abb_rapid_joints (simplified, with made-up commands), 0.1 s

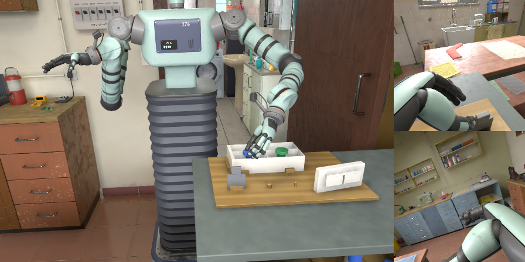R joints 9 13 -5 144 80 128 -119, 372 -383 1224, 86 -35 -36, -35 -93 5, 81, tips 13 -10 103, 18 89 104, 3 90 105. L joints 36 48 -44 79 85 -35 44, 564 206 993, 3 -64 -76, -100 -6 0, 28, tips 13 -19 104, 17 -59 105, 3 -61 105. Torso joints 408. Base. Camera 1344 40 1357, -94 2 -35, 3 100 -4
T_ROB_R: MoveAbsJ [9.3,13.0,-4.8,143.6,79.6,128.3,-118.7], v10, fine, tool0;
T_ROB_R: g_MoveTo 80.6;
T_ROB_R: Set_thumb [12.6,-10.3,103.3];
T_ROB_R: Set_index [17.8,89.0,104.3];
T_ROB_R: Set_middle [3.4,89.6,105.3];
T_ROB_L: MoveAbsJ [36.4,48.2,-44.0,78.6,84.5,-35.2,44.4], v10, fine, tool0;
T_ROB_L: g_MoveTo 28.4;
T_ROB_L: Set_thumb [13.0,-19.1,104.2];
T_ROB_L: Set_index [17.3,-58.8,105.1];
T_ROB_L: Set_middle [3.3,-61.4,104.9];
Set_torso [407.6];
Set_base [0.0,0.0,0.0];

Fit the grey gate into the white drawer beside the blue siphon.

T_ROB_R: MoveAbsJ [9.3,13.0,-4.8,143.7,79.5,128.3,-118.8], v10, fine, tool0;
T_ROB_L: MoveAbsJ [38.1,46.8,-43.7,74.3,92.9,-37.0,34.7], v200, fine, tool0;
T_ROB_L: g_MoveTo 32.0;
T_ROB_L: Set_thumb [12.6,-17.0,104.5];
T_ROB_L: Set_index [17.3,-61.1,105.4];
T_ROB_L: Set_middle [3.3,-60.8,104.8];
